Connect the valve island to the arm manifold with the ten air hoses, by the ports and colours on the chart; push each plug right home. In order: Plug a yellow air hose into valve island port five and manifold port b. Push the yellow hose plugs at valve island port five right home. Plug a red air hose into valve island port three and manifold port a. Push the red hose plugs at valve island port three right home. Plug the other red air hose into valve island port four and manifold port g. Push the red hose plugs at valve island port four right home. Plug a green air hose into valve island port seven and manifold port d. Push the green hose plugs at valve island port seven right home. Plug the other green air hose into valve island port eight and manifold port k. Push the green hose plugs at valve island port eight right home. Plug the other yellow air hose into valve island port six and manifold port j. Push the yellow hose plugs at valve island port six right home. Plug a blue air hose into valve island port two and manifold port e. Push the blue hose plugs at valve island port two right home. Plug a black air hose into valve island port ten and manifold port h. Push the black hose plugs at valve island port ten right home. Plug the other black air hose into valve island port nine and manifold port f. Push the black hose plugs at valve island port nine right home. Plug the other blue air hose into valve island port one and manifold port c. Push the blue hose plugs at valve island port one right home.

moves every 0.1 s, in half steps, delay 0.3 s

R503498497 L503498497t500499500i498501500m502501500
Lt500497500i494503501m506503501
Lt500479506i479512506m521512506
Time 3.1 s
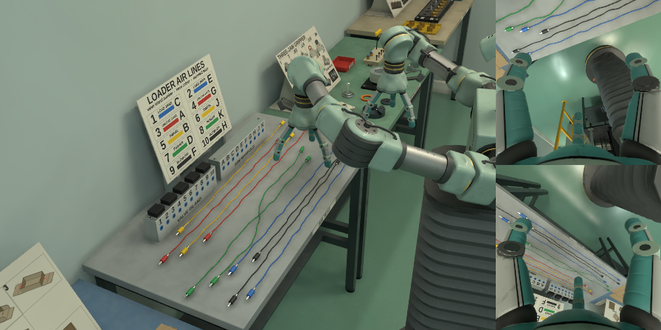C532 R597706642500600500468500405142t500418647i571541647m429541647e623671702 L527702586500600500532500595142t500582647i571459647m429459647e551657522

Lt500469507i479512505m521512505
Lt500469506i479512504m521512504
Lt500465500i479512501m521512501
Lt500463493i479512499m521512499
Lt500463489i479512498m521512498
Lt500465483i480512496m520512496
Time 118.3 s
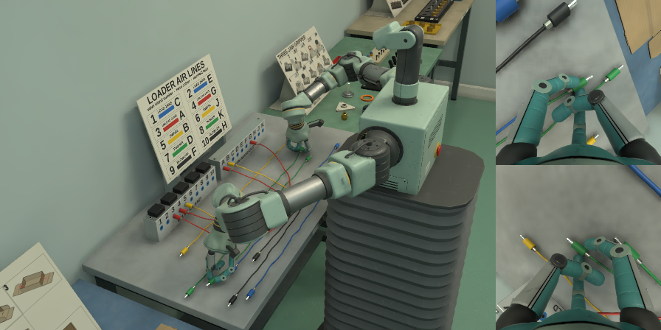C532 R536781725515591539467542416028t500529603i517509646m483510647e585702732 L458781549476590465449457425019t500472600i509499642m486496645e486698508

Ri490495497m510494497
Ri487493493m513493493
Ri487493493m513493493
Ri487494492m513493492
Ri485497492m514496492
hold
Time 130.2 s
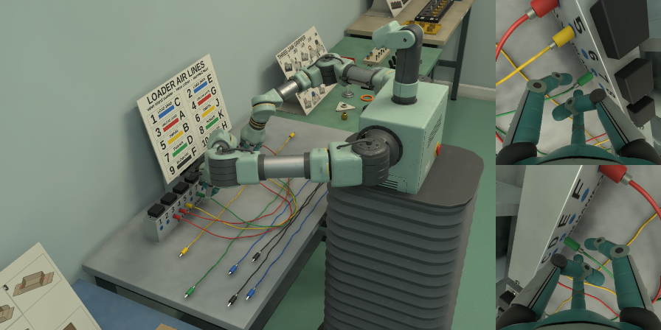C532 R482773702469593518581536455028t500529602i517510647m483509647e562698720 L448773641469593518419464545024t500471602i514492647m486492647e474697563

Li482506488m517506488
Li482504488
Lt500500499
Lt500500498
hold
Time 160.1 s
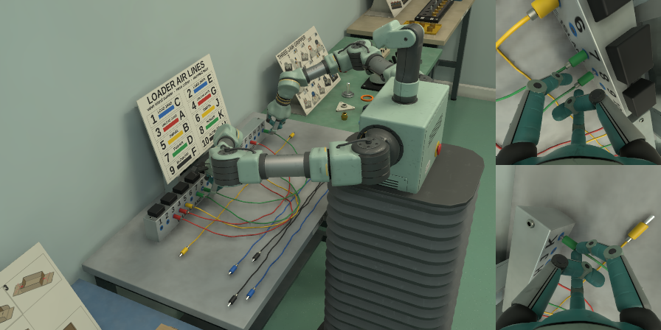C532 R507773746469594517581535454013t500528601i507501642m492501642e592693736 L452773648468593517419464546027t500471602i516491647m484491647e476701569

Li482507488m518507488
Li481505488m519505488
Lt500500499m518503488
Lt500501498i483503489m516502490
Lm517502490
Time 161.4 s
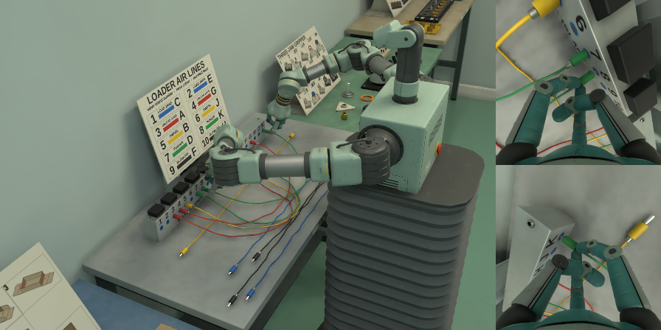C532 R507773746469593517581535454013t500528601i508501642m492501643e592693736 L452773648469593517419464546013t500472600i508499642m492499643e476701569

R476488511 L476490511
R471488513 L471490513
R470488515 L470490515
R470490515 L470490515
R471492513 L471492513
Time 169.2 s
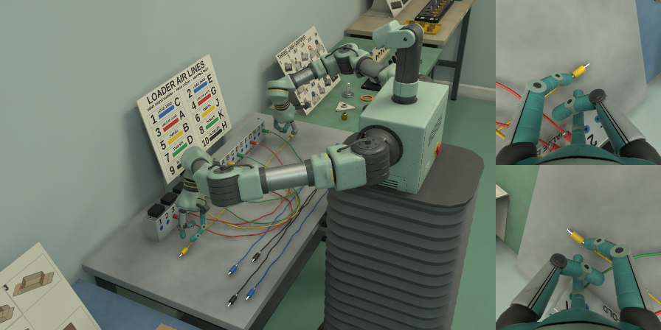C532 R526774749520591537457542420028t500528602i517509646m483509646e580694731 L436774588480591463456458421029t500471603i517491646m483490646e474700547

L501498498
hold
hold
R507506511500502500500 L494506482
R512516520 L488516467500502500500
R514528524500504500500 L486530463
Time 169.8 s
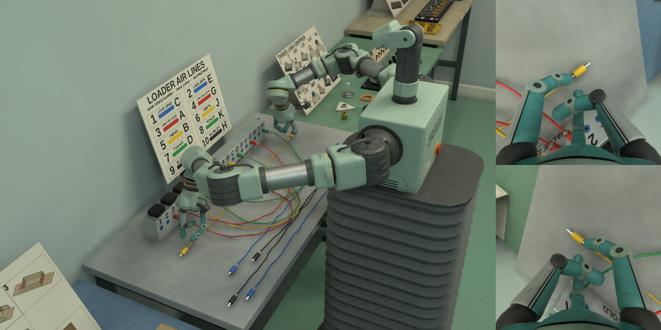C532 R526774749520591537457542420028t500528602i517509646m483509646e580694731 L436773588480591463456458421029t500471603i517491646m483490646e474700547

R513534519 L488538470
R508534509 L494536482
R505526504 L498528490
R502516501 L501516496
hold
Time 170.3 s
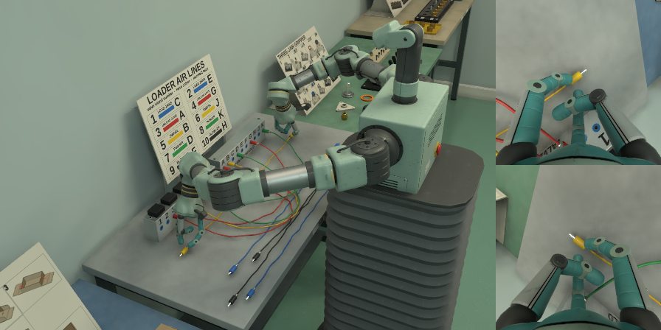C532 R528778752521591537456542421028t500528603i517509646m483509646e581698731 L434778584480591463456458421028t500471603i517491646m483490646e475704544

hold
hold
hold
Li494503501m506504501
L501498498i487507493m513508493
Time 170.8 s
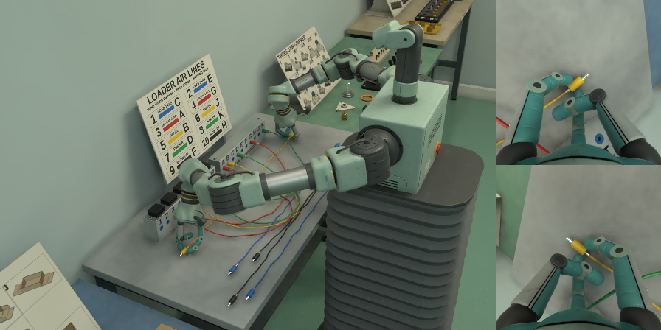C532 R528781753521591537456542421028t500528603i517509646m483509646e581699731 L433781583479591463456458421029t500471603i517491646m483490646e475705544

Li487507493m513508493
Li487507492m513507492
Li486504492m515503492
Li484502492m516501492
Lm516500492
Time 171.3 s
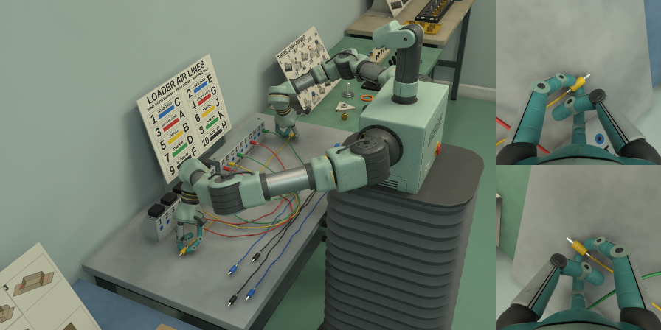C532 R528781753521591537456542421028t500528602i517509646m483509646e581699731 L433781583479591463456458421020t500471603i512496644m488497644e475705544

Lt500500499i485501492
hold
hold
Ri489494496m511494496
Ri487493493m513493493
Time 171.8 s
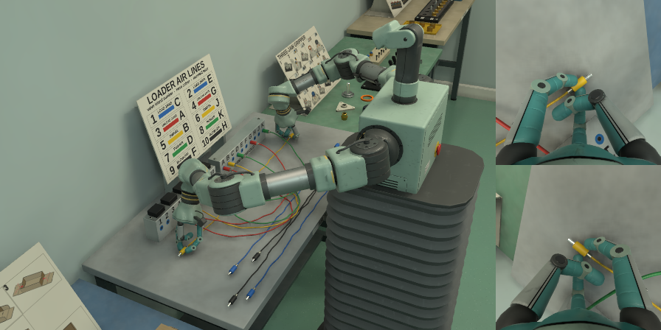C532 R528781753521591537456542421028t500528602i517509646m483509646e581699731 L433781583479591463456458421019t500471602i512497644m489497644e475705544

Ri487493493m513493493
Ri487494492m513494492
Ri485497492m515497492
hold
Rt500500497
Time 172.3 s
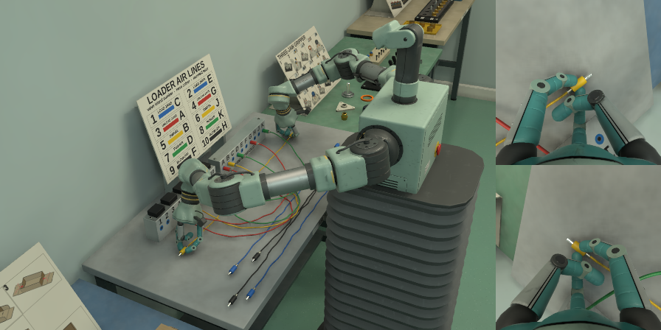C532 R528781753521591537456542421018t500528603i511503643m489503643e581699731 L433781583479591463456458421019t500471602i512497644m489497644e475705544

Rt500499497
hold
hold
hold
hold
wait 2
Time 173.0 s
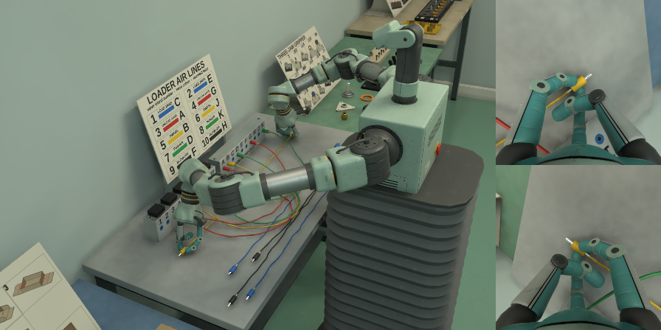C532 R528781753521591537456542421017t500527600i511503643m489503643e581699731 L433781583479591463456458421019t500471602i512496644m489497644e475705544

R504476495 L506476499
R510454490 L514452499
R527416476 L534416489
R554394459 L561392475
R590398439 L596396454
R626420424 L625418434
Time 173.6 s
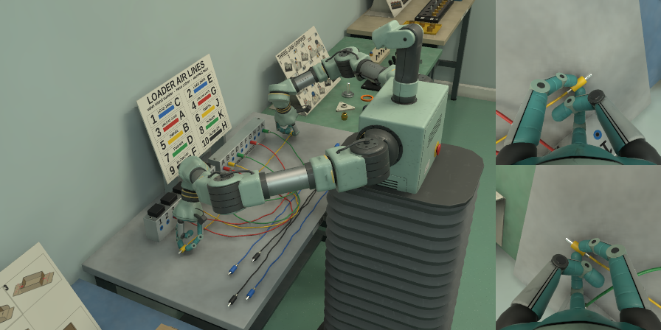C532 R528776752521591537456542421017t500527600i511503643m489502643e583696732 L434776583479591463455458421019t500471602i512496644m489497644e475702543

R649450415e608462528 L645450419
R661470409e612476524 L657470411
R665484407e611488518 L661484409
R666492406e608496513 L662490408500498497500
R665490407495502493500 L662490408496496489500
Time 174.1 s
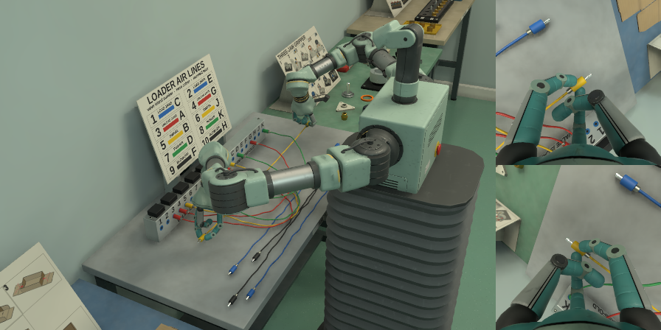C532 R549762739520591537456542421017t500527600i511503643m489502643e601685738 L456762572478591463455458421019t500471602i512496644m489497644e478692525

R657482411490500487500 L655482417492496481500
R612458429483490483500 L620458450490508474500
R556438453481476482500 L574438491493524471500
R487438484488454493500 L517436542498546483500
R431450509499434504500 L471450580507566498500
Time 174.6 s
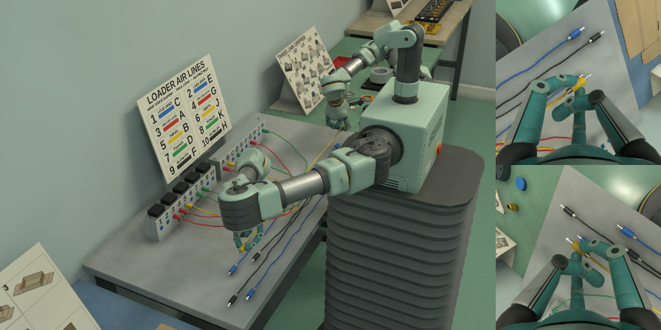C532 R579759722523591534458541419017t500527600i511503643m489502643e621685739 L485759556484591461453459422019t500471602i512496644m489497644e484692511

R396468524507422513500 L441468604513580513500
R380480531512418517500 L427480616516584518500e477472556
R374488535509420515500 L423488620515584517500
R371494535504422511500 L419494622511580509500
R369500538501424506500 L419500625506578502500
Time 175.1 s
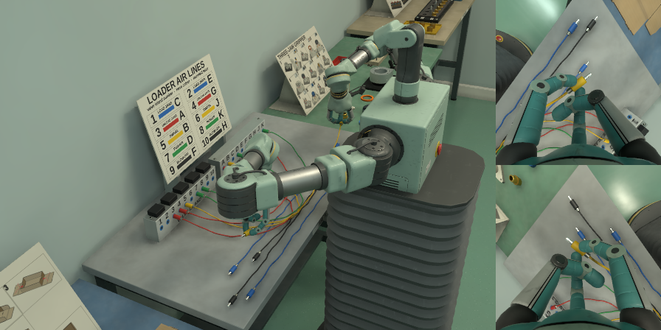C532 R568751723508592539492539408017t500527600i511503643m489502643e619679739 L481751569473592472426462445019t500471602i512496644m489497644e481685518

R367504537500426503500e456498498 L418506627503576500500
R366510535499426502500 L420512628503576500500
R368518532499426502500 L424520629503574500500
R372528528499428502500 L430532628501574498500
R376540523499428502500 L436542630501574498500
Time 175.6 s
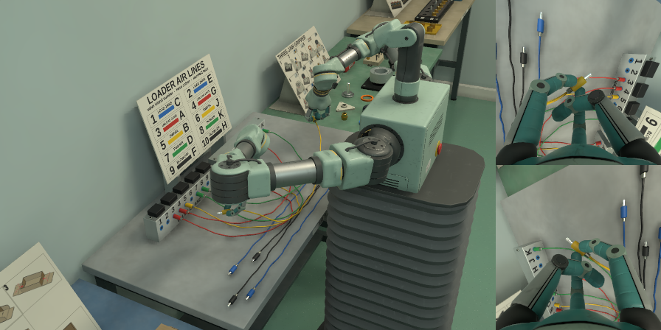C532 R542751730485591538535541416017t500527600i511503643m489502643e612678738 L465751594462592493409461487019t500471602i512496644m489497644e477684529

R380554518499430502500 L444560630501572498500
R385566515499434502500 L449572626501568498500
R399574513500444503500e430546487 L455580610501558498500
R413576515500456503500e434546486 L458582590501546498500
R432564517500470503500 L461568564503530500500
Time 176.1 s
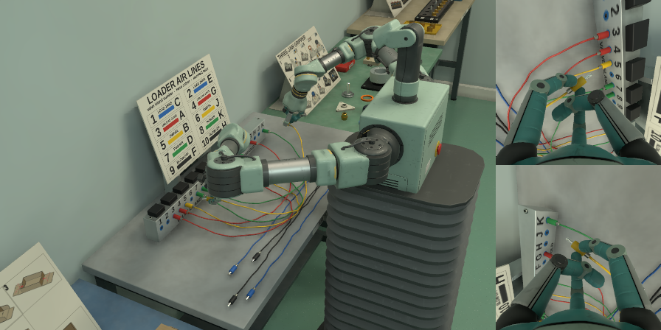C532 R518759734471592527569540439017t500527600i511503643m489502643e600683737 L453760619464593511412463530019t500471602i512496644m489497644e474691543

R449550518 L464552541
R466530514 L471530523503508500500
R478514508 L480514512
hold
L496500502
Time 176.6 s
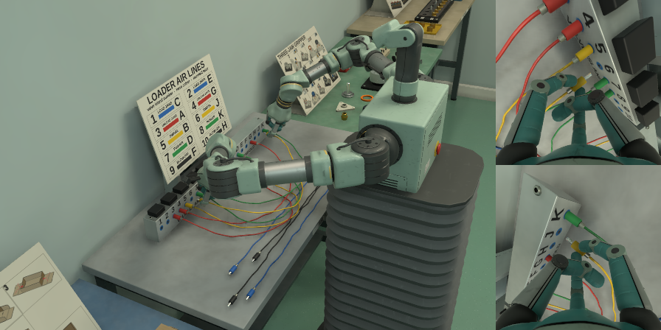C532 R505771737465592520579540454017t500527600i511503643m489502643e592689735 L446772632468593518420463547019t500471602i512496644m489497644e474698553

R500498500
hold
hold
hold
R500498497t500501503 L497498500t500501499
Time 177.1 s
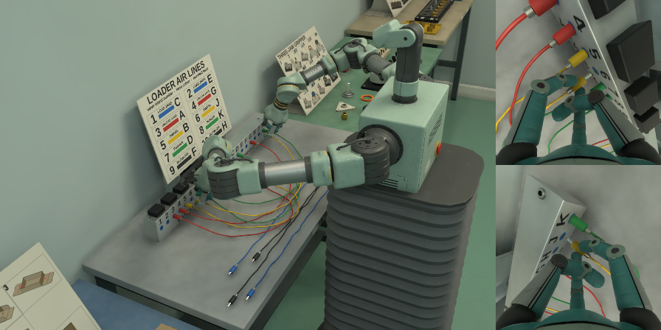C532 R503772739465591520579540455017t500527600i511503643m489502643e589691735 L444773633469593519420463548019t500471602i512496644m489497644e474700554

R498498496 L495496503
R495498496t500501500 L493496505
R494498498 L495496503t500500501
R494496501 L495496503
R492496504501498498500 L493496502
R491496505500494497500 L492498504
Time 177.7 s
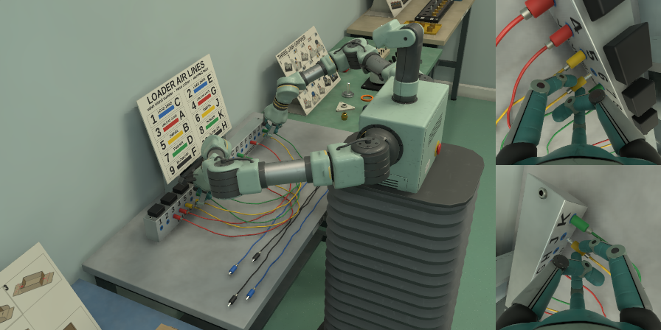C532 R502772738465591520580540455018t500528601i511503643m489502643e588691734 L443773634469593519420463548019t500472601i512496644m489497644e474700555

R489494507500492497500 L489498504
hold
R496496502498496499500
hold
hold
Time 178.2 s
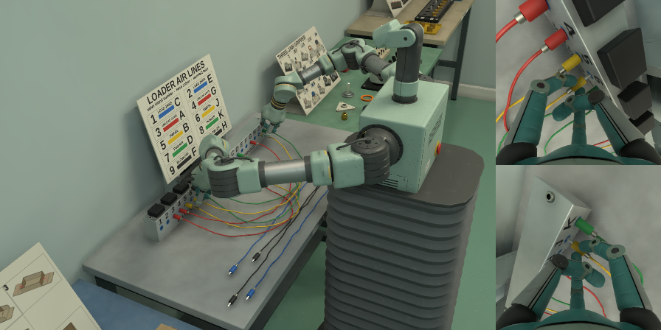C532 R501772740466592518581539457018t500528600i511503643m489503643e587691734 L441773635469593519420463548019t500472602i512495644m489496644e474701557

hold
hold
R495494503500498500500 L493496502
R491494505501496498500 L489494504
R488492508 L487494507
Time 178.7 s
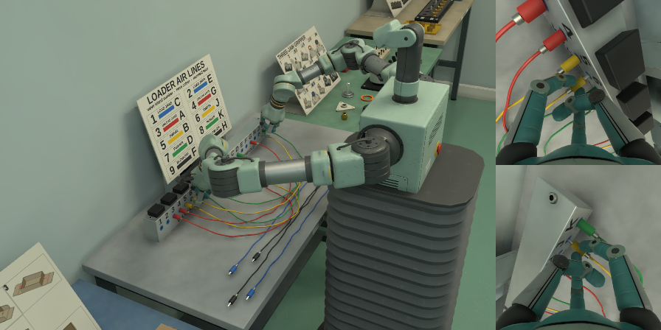C532 R500772740466592517582538457018t500528600i511504643m489503643e586691734 L441773635469593519420463548019t500472602i512495644m489496644e474701557

R487492507 L485494506
R489494507
R493496502500500500500 L493496502500500503500
R498498499 L498498499
R503500497 L503500497
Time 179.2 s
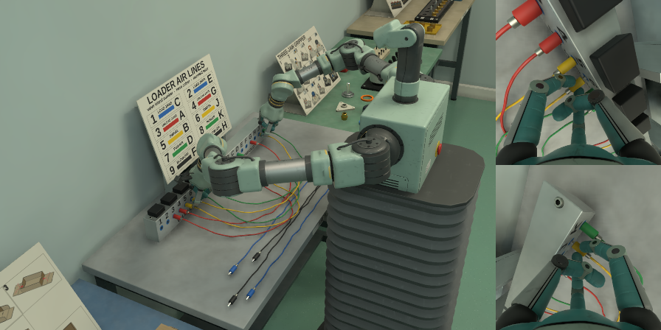C532 R499772741466593517583538459019t500528600i511505644m489504644e585691733 L440773636469593519420464548020t500472602i512493644m489494644e474701558

hold
R504498498 L503500497
hold
hold
hold
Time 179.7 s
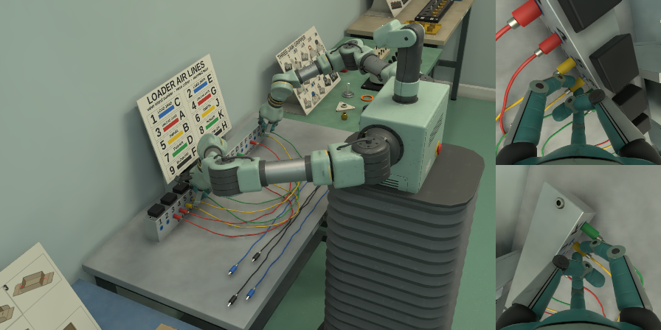C532 R499772741467593517583537459018t500528600i511505644m489504644e585691733 L440773636468593519420463548020t500472602i512493644m489494644e474701558

Lt500500501i503498499m497497499
Lt500500499i508495498m492495498
Lt500500498i508495498
Li508495498m492495498
Li510494501m489494501
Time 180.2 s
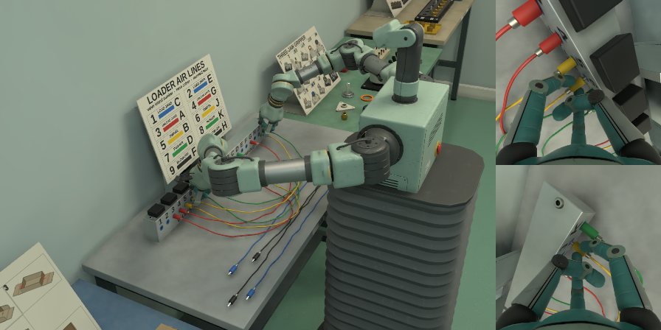C532 R499772741466593517583538459018t500528600i511504644m489504644e585691733 L440773636468593519420463548023t500472602i514493643m487493643e474701558

Lt500500501i510495503m489495504
Li506497505m493498505
Lt500500502i499502503m501503503
Li493505502m507506502
Li492506502m507507502
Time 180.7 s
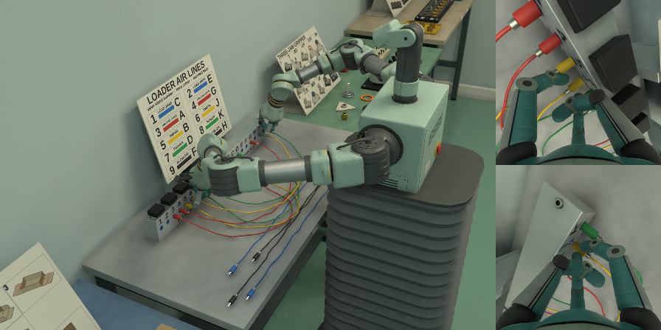C532 R499772741466593517583538459018t500528600i511504644m489504644e585691733 L440772636468593519420462548035t500472601i522488642m479488642e474700558

Li491506501m508506501
Li494504499m506503499
Li498501498m502499498
Li505495498m496493498
Rt500500502i503503499m497503499 Li507493498m494491498
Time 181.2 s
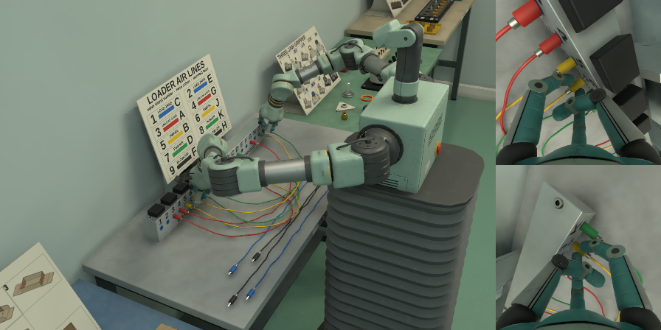C532 R499772741466593517583538459018t500528600i511504644m489503644e585691733 L440773636468593519420463548022t500472602i514494646m487495646e474701558

Rt500500501i508505499m492505499 Li507492498m494490498
Rt500500499 Li507493498m493494499
R503498497t500500499i509505499m491504498 Li508494500m492498501
Ri504502502m496503502 Li507497502m493504503
Rt500500501i500501503m500502503 Li504503504m497510503
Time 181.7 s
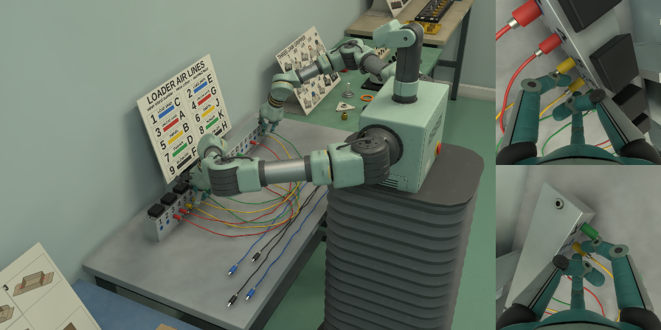C532 R499772741466593517583538459026t500528601i516508642m484507643e585691733 L440773636468593519420463548032t500472602i519488641m483486642e474700558

Ri494498502m503500503 Li497510502m502516501
Rt500500502i490497501m503499502 Li496513501m501517500
Ri494499502m502499501 Li496513501m504513500
R500498497i500501502 Li495508501m503503501
Ri505502502m501500501 Li498500502m503489502
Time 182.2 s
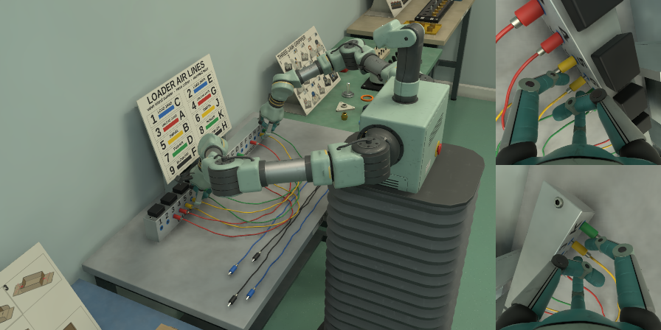C532 R499772741466593517583538459029t500529601i517509645m481510645e585691733 L440772635468593519420463548030t500472602i520491643m481496644e474700557

Ri506502501 Li500490501m498481500
Ri503501500 Li502482500m499482499
Ri503501500 Lt500500499i501482498m499482497
Li502485497m497490498
Ri503501500 L503498497t500500499i504498499m497502501
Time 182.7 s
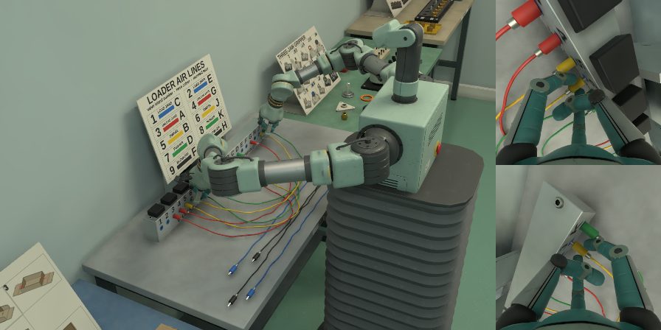C532 R499772740466593517583538459028t500529603i516509647m483509647e585691733 L440773636468593519420463548026t500472602i515491645m485489644e474701558

R507498495500502500500 L507498495i503507502m498509503
R512498492500504500500 L512498492500498500500i501510503m500510503
R519500489500506497500i501501501 L517496488498496499500t500500501i499508503m500507503
R520500488500508497500i500501502 L519496487i499505502
R519500489i498500501 L517496488498496499500e500492497
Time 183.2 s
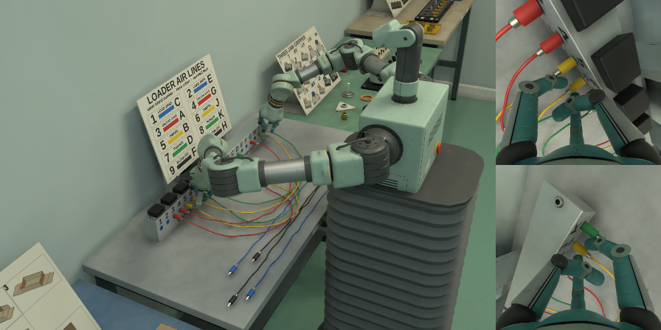C532 R499772740466593517583538459029t500529603i518509646m483509647e585691733 L440773636468593519420463548034t500472601i517484644m483485644e474701557

R515500491498506499500 L513496490
Ri498499499
hold
L504498498
hold
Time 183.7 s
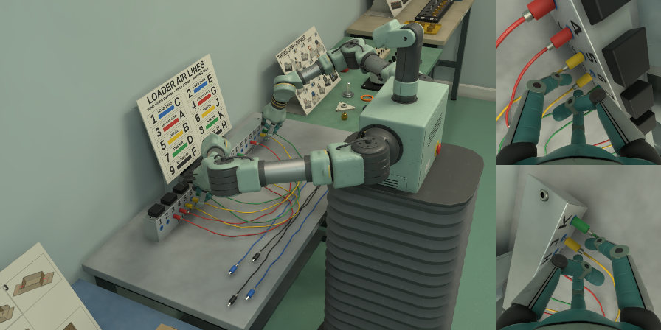C532 R503772739468593518581536455029t500528603i517510647m483509647e587691734 L443773634468593517419464546029t500472602i517490646m483490647e474699556

hold
Li486509494m514508495
Li483510490m518510490
Li483510489m517510489
Li483509488m517509488
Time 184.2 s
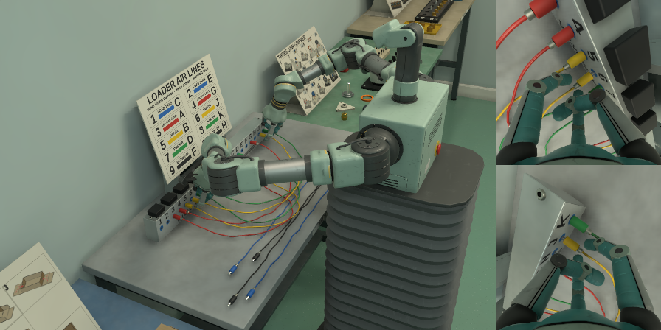C532 R503773739469593518581536454028t500529603i516509647m483509647e587691734 L443773634468593517419464546025t500472602i515491646m485491646e474699556

Li482506487m517507487
Lm518505487
hold
Lt500500498
hold
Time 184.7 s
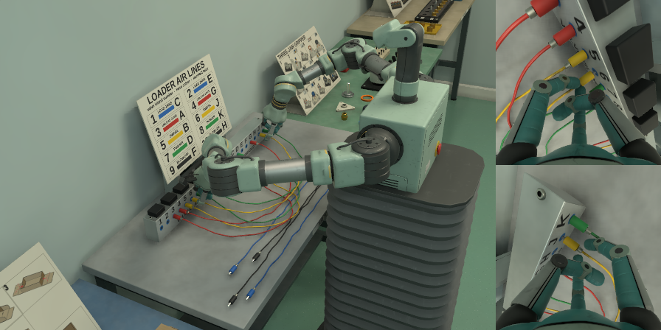C532 R503773739469593518581536454028t500529603i516509647m483509647e587691734 L444773633468593517419464546013t500472602i508499641m492499641e474699556

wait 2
Ri492495500m509496500
Ri482490490m518490490
Ri482490490m518490490
Ri483490488m517490488
Ri483492487m518493487
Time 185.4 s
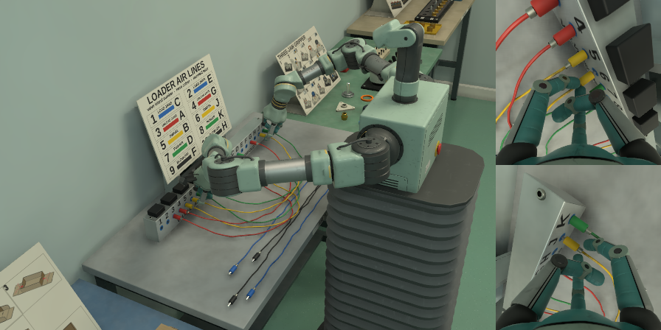C532 R503773739469593518581536454019t500529603i510506646m489506646e587691734 L444773633468593517419464546013t500472600i508499641m492499641e474699556

Ri482494488m519495488
hold
Rt500500498i482496488
Rm518496488
hold
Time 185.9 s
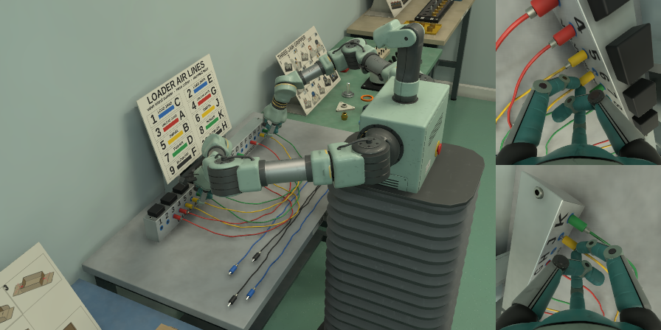C532 R503773738469593518581536454013t500529602i508501643m492501643e587691734 L444773633468593517419464546013t500472600i508499641m492499641e474699556

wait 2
R492494504 L492494504
R485492506 L485494506
R480490509 L480492509
R476490511 L476490511
R473490514 L471490513
R469490516 L469490516
R469490516 L469490516
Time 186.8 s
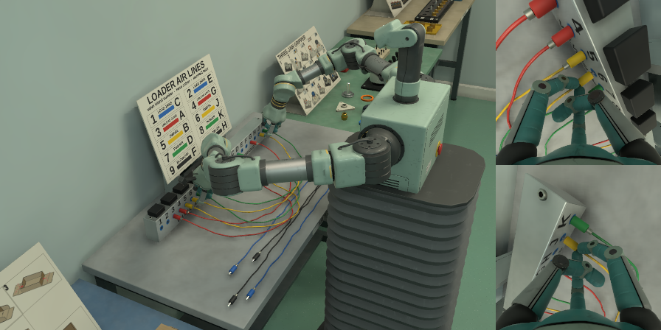C532 R502772739469594517582535454014t500528601i507504643m492504643e585691733 L443772634469594517419465546014t500472600i508496642m492496642e474699557

R473490514 L473490514
Rt500500501 L474490513t500500501
L478492511t500500502
R493498502t500500502 L493498502
R508502493 L508502493
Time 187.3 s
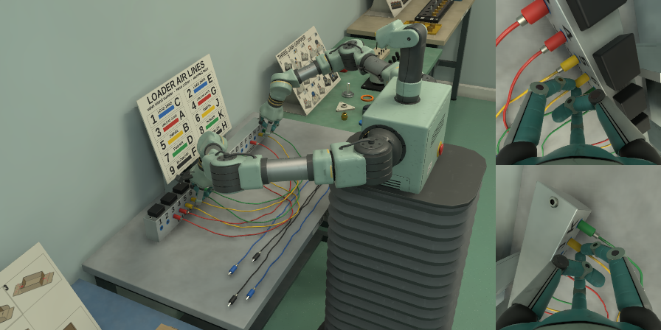C532 R500771740470594517582534454019t500529601i508509644m492509644e582692732 L441772635470594516418466546019t500472600i508490643m492491643e474699560

R516504490 L514504489
R519504489 L517504488t500500499
R515502491 L513502490
hold
hold
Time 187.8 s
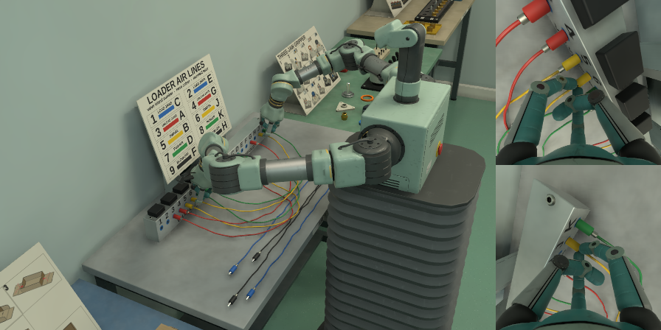C532 R501772739469594517582535454014t500528603i508503643m492503643e585691733 L442773635469593517419465546015t500472602i508496642m492496642e474699558

hold
hold
hold
hold
R504494495
hold
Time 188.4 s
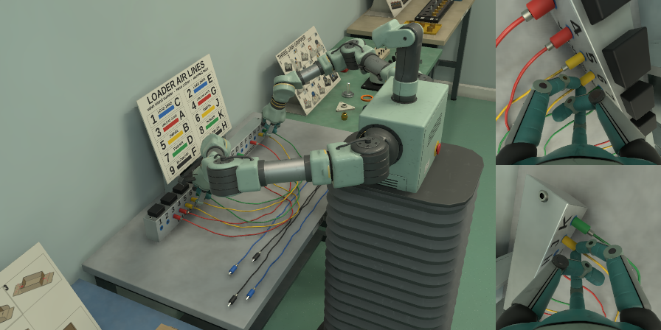C532 R502773739469593518581536454013t500529603i508500642m492500642e586691734 L443773634468593517419464546013t500472601i508500641m492500641e474699556

hold
R504494495
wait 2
Li510494501m490494501
Lt500500501i508495499m492495499
Li508495499m492495499
Li511493503m488493503
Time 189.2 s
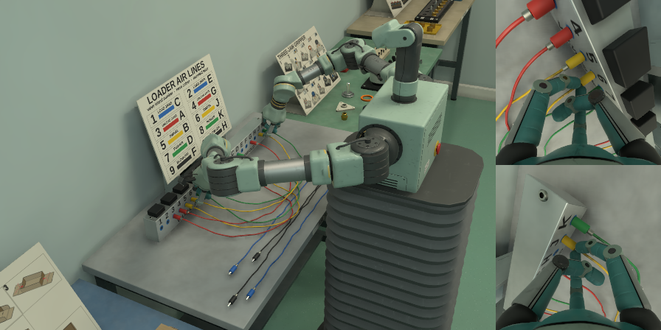C532 R502773739469593518581536454013t500529603i508499642m492499642e587691734 L443773634468593517419464546013t500472601i508500641m492500641e474699556

Li505495505m495495505
Li500497504m500497504
Lt500500499i497499503m504499503
Lt500500498i497500502m503500502
hold
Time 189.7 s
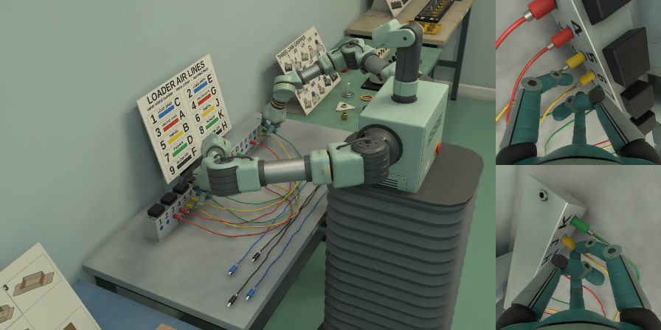C532 R502773739469593518581536454013t500529603i508499642m492499642e587691734 L443773634468593517419464546032t500472602i520491643m479491643e474699556

Li499500501
Lt500500501m501500501
hold
Lt500500502
hold
Ri503503501m498503500
Ri509505500m492505499
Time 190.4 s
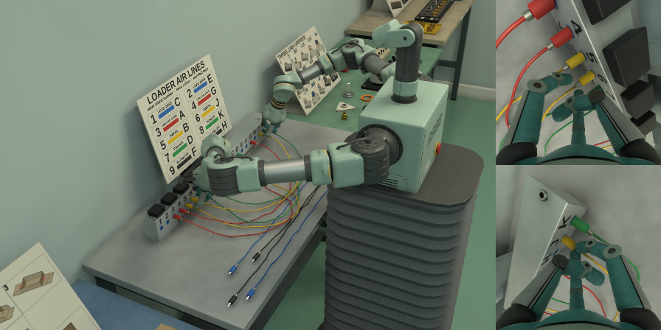C532 R502773739469593518581536454013t500529603i508499642m492499642e587691734 L443773634468593517419464546028t500472602i517491646m483491647e474699556

Ri509505499
Rt500500498i509505499m491505499
Ri507507504m493506504
Ri503505505m497505505
Ri499504504m501503504
Ri498501502m502502502
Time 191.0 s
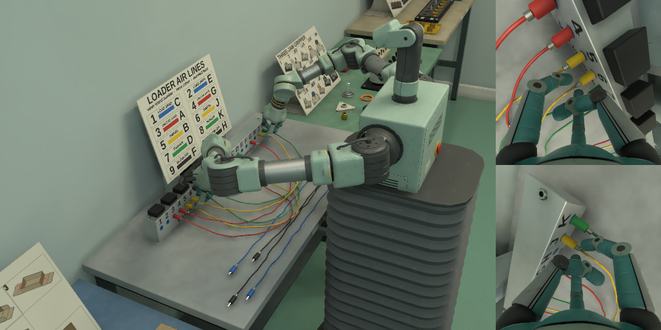C532 R502772739469593518581536454027t500529601i517505642m483505641e587691734 L443773634468593517419464546028t500472602i517491646m483491647e474699556

Rt500500501i498501501m502501501
Rt500500502
Rm501500501
hold
hold
hold
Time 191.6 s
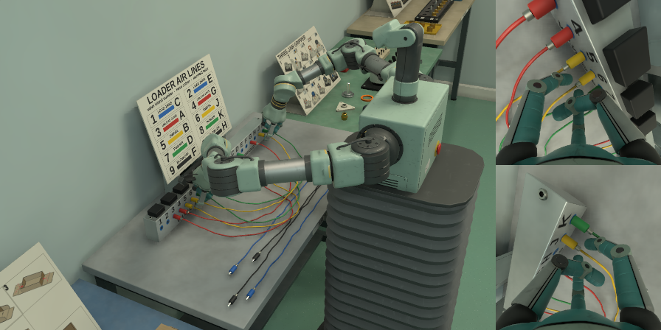C532 R502772739469593518581536454029t500529603i517510646m483509646e587691734 L443773634468593517419464546028t500472602i517491646m483491647e474699556

hold
hold
R501498498
hold
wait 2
R504476495500504500500 L505476497500496500500
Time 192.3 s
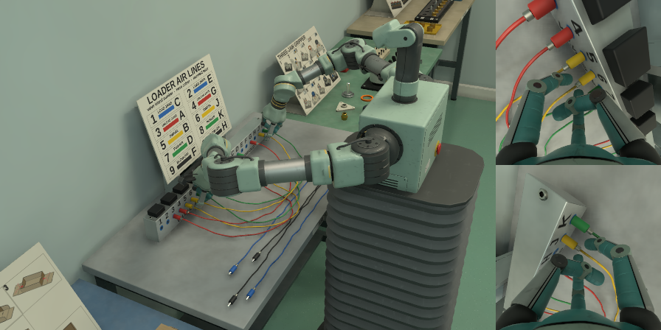C532 R502772739469593518581536454028t500529603i517510646m484509647e587691734 L443773634468593517419464546028t500472602i517491646m483491647e474699556

R512456492500510500500 L510456490502490501500
R535440485502526501500e515456504 L524438468502472501500
R563438479502544501500e529452508 L538436441502454501500
R588452471502560501500e538460510 L549452414502438501500
R603470468502570501500 L554470395500428503500
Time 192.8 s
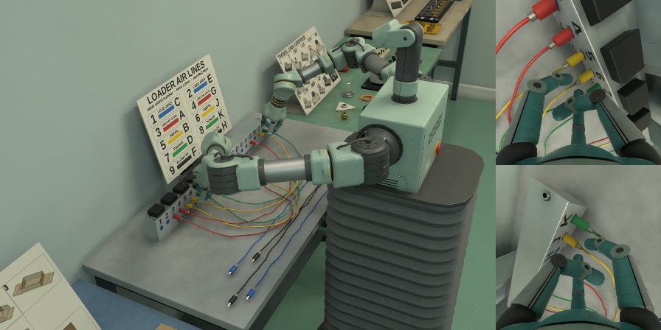C532 R503770738469593519580536452028t500529603i517510646m484509647e587690734 L443770633468593517418463544028t500472602i517491646m483491647e474698556

R609486467503576503500 L556486386500424503500
R612496467503578503500 L558494384500422503500
R613498468503578503500 L556498383500422503500
R613498468504578501500 L557498382497422503500
R615498467503578500500 L557498382497420503500
